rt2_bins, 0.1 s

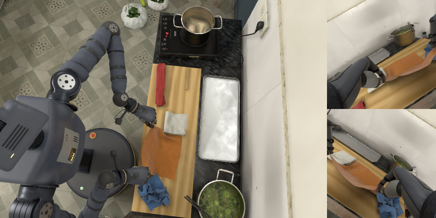R 403 -38 888, 20 20 -96, 97 11 22, 0, tips 14 40 125, 16 53 126, 6 45 63, -10 43 56, -22 42 51. L 404 173 890, 23 -24 -94, -96 10 -26, 0, tips 15 -42 125, 16 -53 126, 7 -45 62, -10 -42 56, -22 -42 51. Base. Camera 484 -89 2007, -2 31 -95, 99 11 1

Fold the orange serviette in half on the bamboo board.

0 132 128 137 130 138 126 254 128 128 128 128 128 128 128 128 128 128 128 128 128 128 128 132 128 137 128 137 130 255 128 128 128 128 128 128 128 128 128 128 128 128 128 128 128 128 128 128
